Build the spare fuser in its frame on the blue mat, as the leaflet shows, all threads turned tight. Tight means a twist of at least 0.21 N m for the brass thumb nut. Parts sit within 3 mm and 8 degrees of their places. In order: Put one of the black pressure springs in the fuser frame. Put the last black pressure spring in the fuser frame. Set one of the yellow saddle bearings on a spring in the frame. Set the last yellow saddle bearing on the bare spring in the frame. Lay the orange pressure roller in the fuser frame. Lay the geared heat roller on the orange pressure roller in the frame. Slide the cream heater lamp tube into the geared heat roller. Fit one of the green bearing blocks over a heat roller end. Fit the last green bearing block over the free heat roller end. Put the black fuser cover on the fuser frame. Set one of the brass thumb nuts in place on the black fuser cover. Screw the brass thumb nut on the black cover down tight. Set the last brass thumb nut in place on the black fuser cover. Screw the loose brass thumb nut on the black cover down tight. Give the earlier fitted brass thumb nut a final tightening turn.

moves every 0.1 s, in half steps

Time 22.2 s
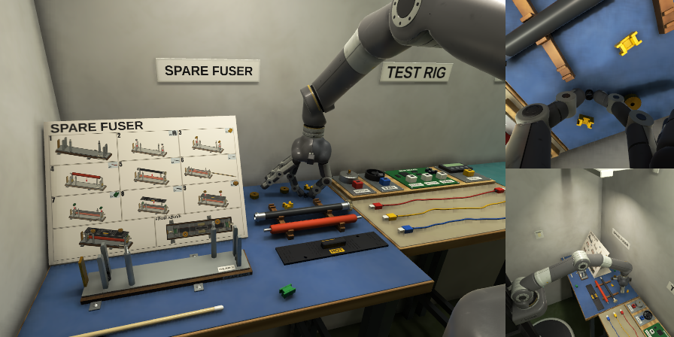C524 R545606454500600500403500524011t500481676i530625657m500515678r470625657e566489370

Rt500501500i500499501m500497499
Rt500504498i500495504m500493497r500495504
R498500500i500493506r500493506
R500484500t500506498i500493506m500492497r500493506
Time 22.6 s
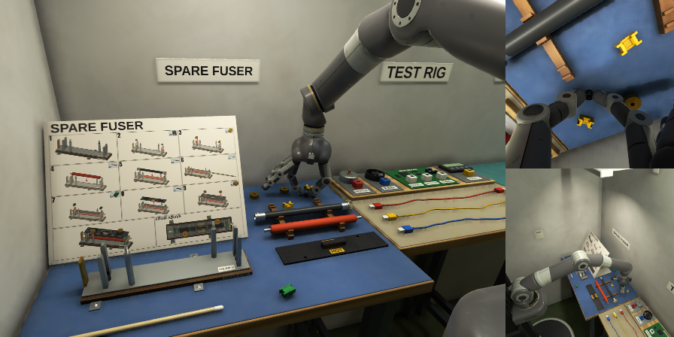C524 R545606454500600500403500524009t500482676i530621660m500514678r470621660e566489370

R500462498i500492506r500492506
R498436485500498500500t500505499i500492506r500492506
R494422467500494500500i500492506r500492506
R487428437500490500500i500492505r500492505
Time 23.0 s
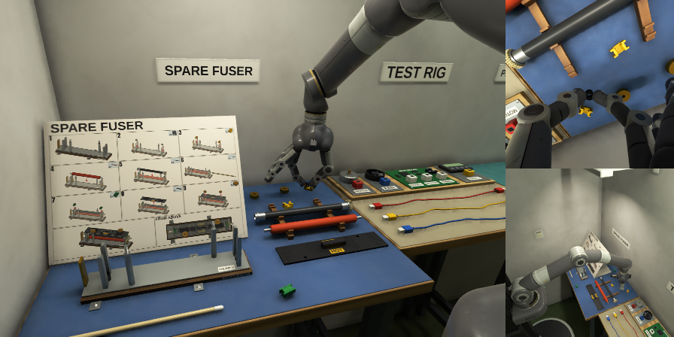C524 R545593450500600501402500522008t500482676i530612668m500514678r470612667e567478365

R482446407498486500500
R479462387498482500500e494404435
R478470381498482500500i500496502r500495503
R475472378498480500500
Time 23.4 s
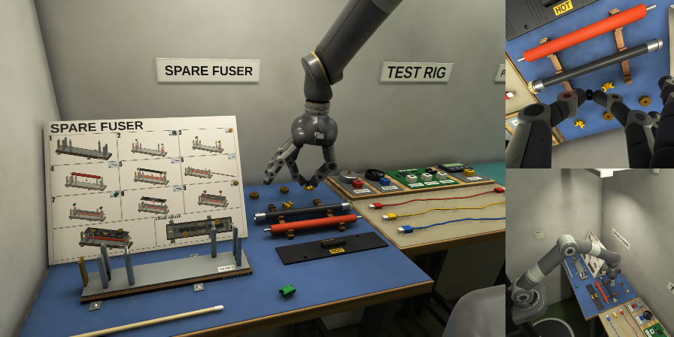C524 R540584427500600501400499509008t500482676i530605671m500514678r470605671e567456351

R466474380498480500500i500496502r500495502
R450480386498480500500
R431488396499480498500
R416494409499480498500
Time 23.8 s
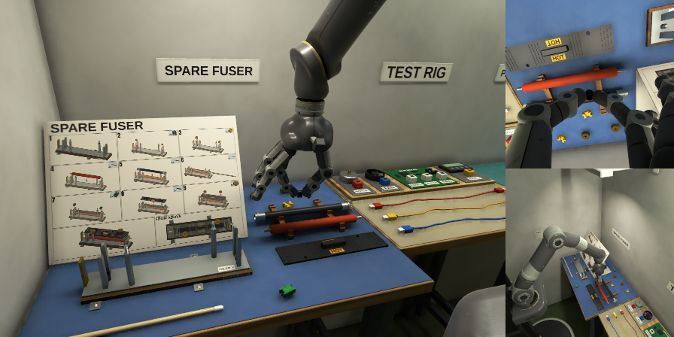C524 R529579402500600501400500493008t500482676i530601673m500514678r470600673e564443337

R403496416498480500500
R400498421498482500500
R402498424498482500500
R413500435498484501500
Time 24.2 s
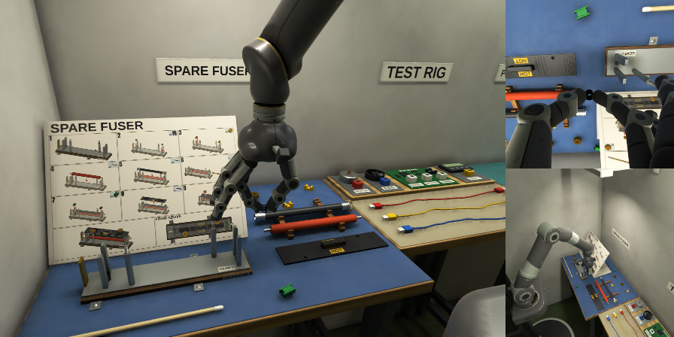C524 R508579384501600500402501479008t500482676i530601673m500514678r470600673e555441330

R429502447498486501500
R455512466
R479524484500496500500
R493520494
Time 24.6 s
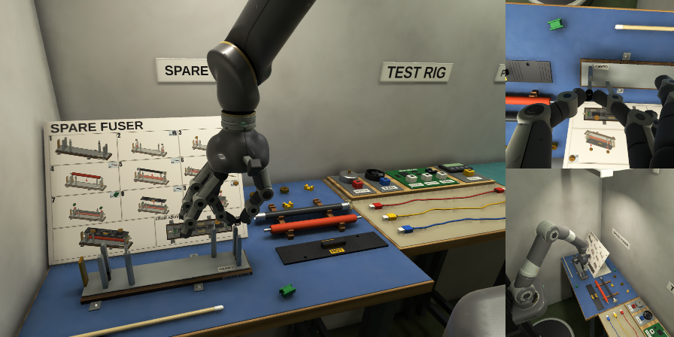C524 R497581376501600500404501472008t500482676i530601673m500514678r470600673e550443329

hold
hold
hold
R501516502
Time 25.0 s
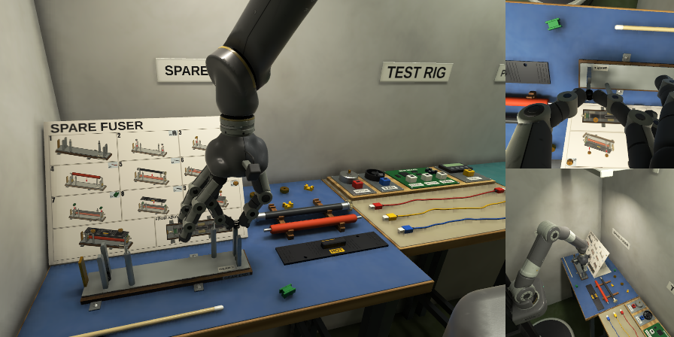C524 R497582376500600500404500472008t500482676i530601673m500514678r470600673e550443330

R501536502
R500550502
R500554500
R502556499
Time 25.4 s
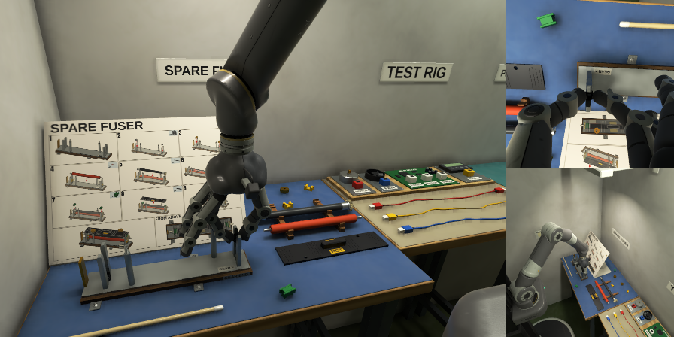C524 R497592376500600500404500472008t500482676i530601673m500514678r470600673e546449334

R502552500
R500540500
R500528500
R500514500
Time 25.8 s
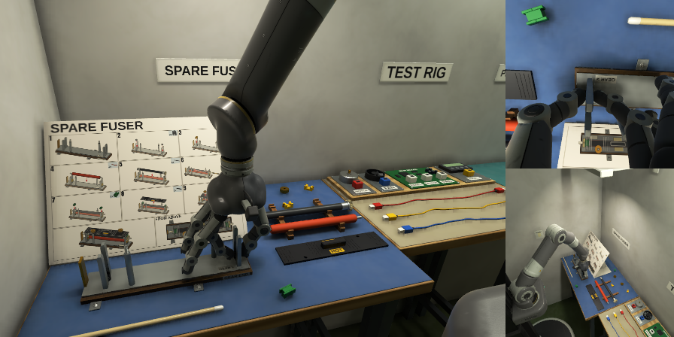C524 R497602376500600500404500472008t500482676i530601673m500514678r470600673e543454338

hold
hold
R500498500t500503498i500499500m500494498
Rt500501499m500498499
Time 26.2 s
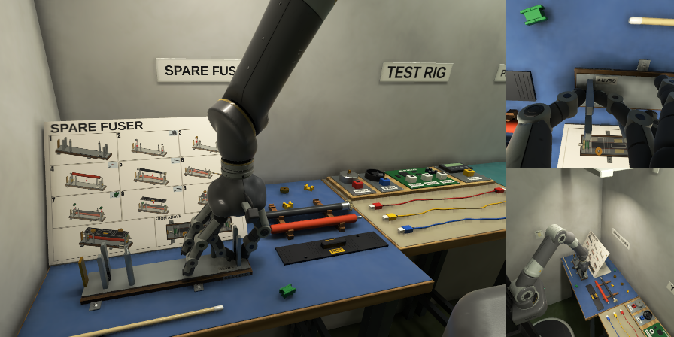C524 R497602376500600500404500472009t500482676i530600673m500514678r470600673e543454338

R500496500t500499500i500501500m500501500
R500494500t500498500i500501500m500502500
R500482500t500497500m500503500
R500466500t500497500
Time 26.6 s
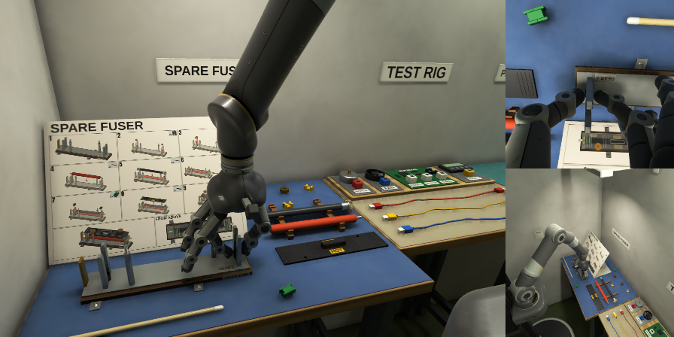C524 R497600376500600500404500472013t500480676i530601673m500516678r470600673e543453337

R500444500t500498500i500504498m500503500r500504498
R500426500i500513492r500513493
R502420500i500516489r500515491
R503426503t500496500i500515489m500504500r500515490e523464467
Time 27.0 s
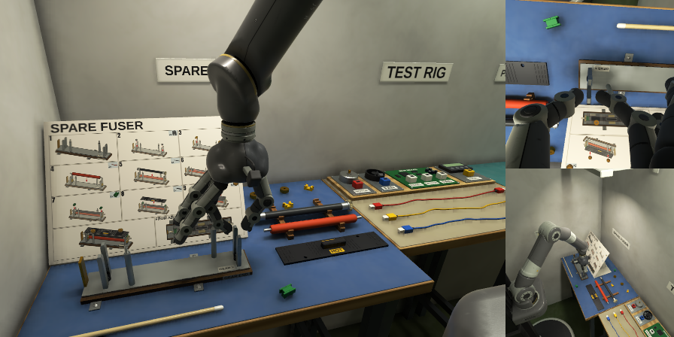C524 R497583376500600500404500472018t500479676i530614665m500519678r470613666e549445331

R509448515500496500500i500511491m500504500r500512491
R517470529502492500500t500496500i500507494r500509493
R532490555504488501500i500504496m500502500
R545498575508482502500i500503498r500503498
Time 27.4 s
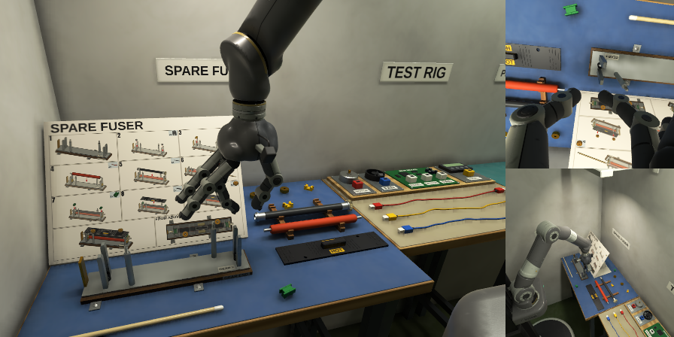C524 R502577385499600503406500465025t500474676i530623658m500523678r470624658e554442330

R555502592509478504500
R560502599509476504500
R563502602509476504500r500501499
R563502604509476504500
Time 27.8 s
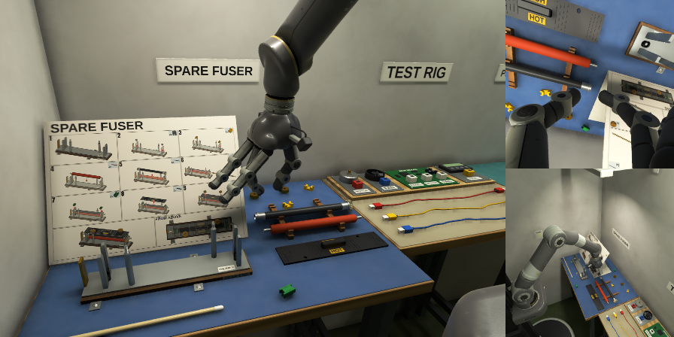C524 R515578407495599509415500448026t500474676i530625657m500523678r470623659e562445338

R563502602509476506500
R563502602509476506500
R563500604509476506500
R563502602509476506500
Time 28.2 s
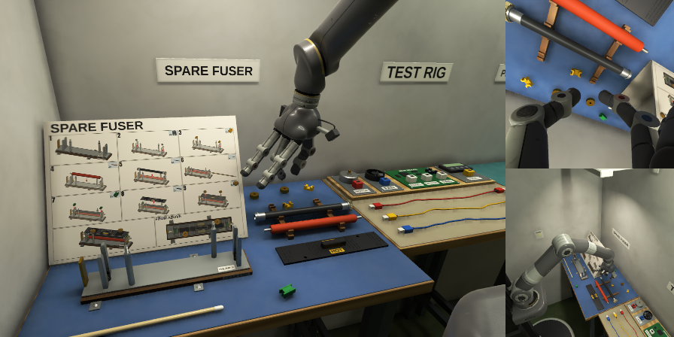C524 R529578430488599512426500432026t500474676i530625657m500523678r470623659e574452349

R561502602508476508500
R561502602508476508500
R563502604508476508500
R560504599508476508500
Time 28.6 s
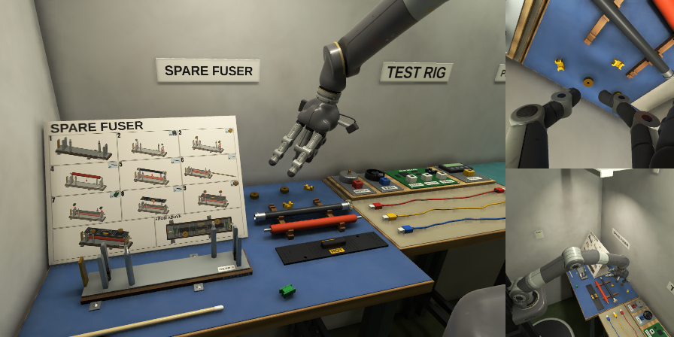C524 R543578453480597514440499420026t500474676i530625657m500523678r470623659e587464360

R553514585506480508500
R541530566505484505500
R523548541505490503500
R510558519504496501500
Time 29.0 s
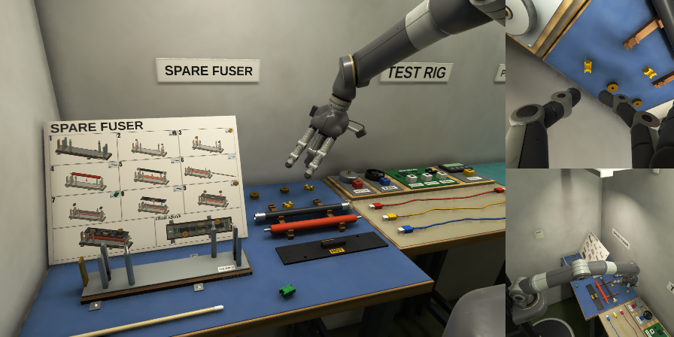C524 R550586466475596514449499414026t500474676i530625657m500523678r470623659e593480368

R502552507
R500538502502500500500
R500520500
hold
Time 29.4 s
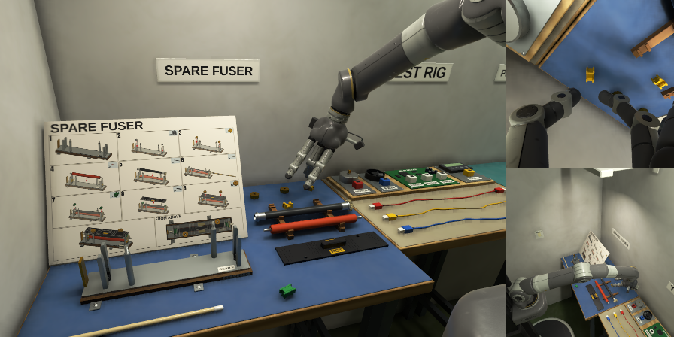C524 R551593467474595515450500414026t500474676i530625657m500523678r470623659e594485370

hold
hold
R498514500
R496530499500498500500
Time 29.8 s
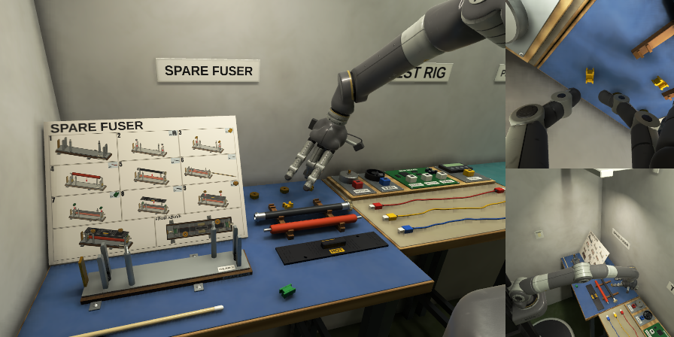C524 R551594466474595515450500414026t500474676i530625657m500523678r470623659e594486371

R496542499500496500500
R498544501t500504500m500495500
R500538500t500510500
R500528500t500507500m500495500
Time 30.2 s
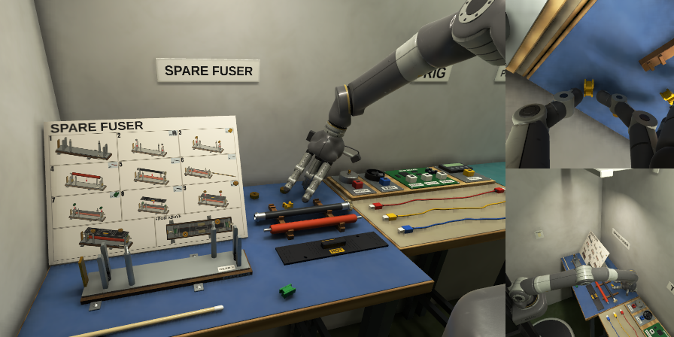C524 R550604466474596514451500413020t500477676i530625657m500520678r470623659e593492372

R500516500t500505500m500494500
R500508500t500504500m500495500
Rt500503499i500499501m500495498r500500499
Rt500504499i500495504m500495498r500497502
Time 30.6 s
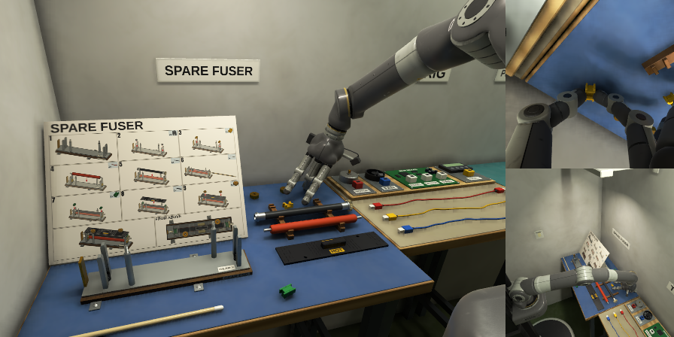C524 R550606467474595515451500413009t500483676i530624657m500515678r470621660e593493373

Rt500505499i500493506m500494498r500495504
Ri500493506r500497503
R499500496i500492506r500499501
R498486493i500494504
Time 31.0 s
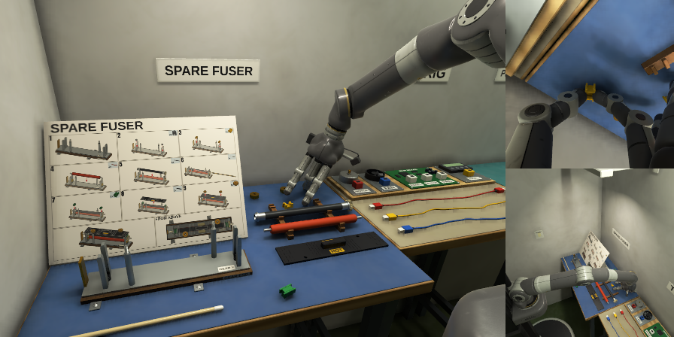C524 R550606466474595515451500413008t500483676i530617664m500514678r470615665e593493373

R493470488r500499501
R482456467t500503499i500496502m500496499
R467454442500502500500i500496503r500500499
R455452423500504500500i500498502r500501499
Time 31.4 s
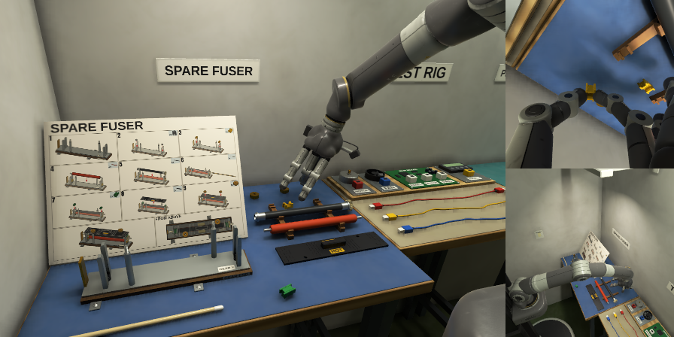C524 R545596457474595516450501413008t500484676i530610668m500515678r470614666e594481369

R448452411498504500500m500496498r500501499e478406455
R445450406498504500500r500497502
R445452406498504500500i500501499r500497502
R445452406498506500500
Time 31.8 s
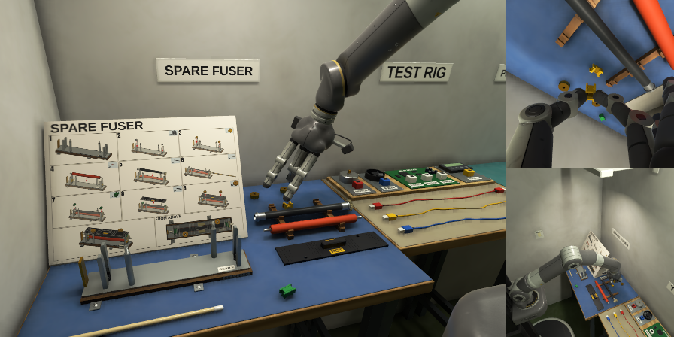C524 R533585436475595517447501415008t500484676i530610668m500515678r470612667e588461358

R445456406498508500500r500497501
R444462403498514500500t500504498i500499500m500495498r500497502
R444472402498520500500i500497501r500497502
R445484406498526501500i500496502r500497502
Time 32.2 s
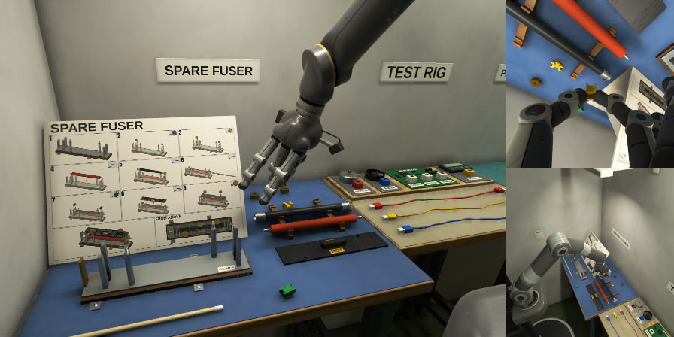C524 R520578415477595519436500423007t500484675i530608669m500515678r470609669e579446344

R448496411500532500500m500494498r500496502
R452500418498534500500i500498502
R454500420498534500500e438476443
R455502423500534500500e445482447
